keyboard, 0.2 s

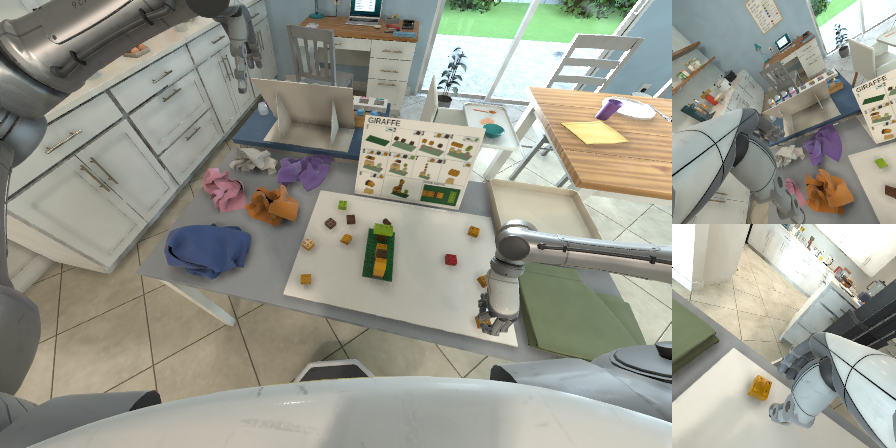R 403 652 182, -1 100 0, -18 0 -98, 46, tips 14 20 134, 26 82 135, 7 82 136, -11 44 71. L -180 210 549, 0 100 0, 6 0 -100, 104, tips 9 10 133, 25 -112 135, 6 -113 135, -11 -113 131. Base. Camera 725, 0 80 59, 100 0 0

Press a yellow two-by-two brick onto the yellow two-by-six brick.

R> d10 f11 s7 q4
